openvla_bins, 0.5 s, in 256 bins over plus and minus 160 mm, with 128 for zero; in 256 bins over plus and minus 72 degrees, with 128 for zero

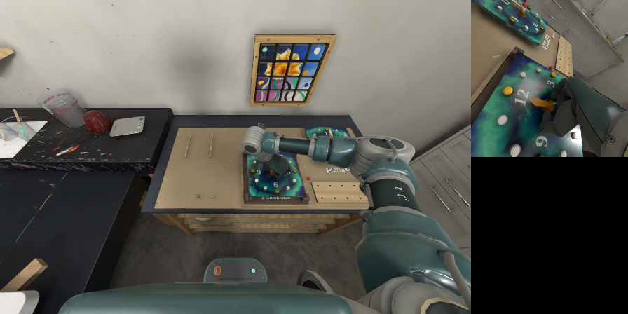R 164 65 674, -1 59 81, 98 17 -11, 19, tips 17 23 106, 17 71 108, 6 43 74, -10 41 64, -21 39 58. Base. Head 0 54. Camera 1442, 0 -59 -81

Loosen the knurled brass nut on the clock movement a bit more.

128 128 128 128 128 129 31 128 132 128 128 124 128 128 128 128 128 127 129 128 128 128 128 128 128 128 128
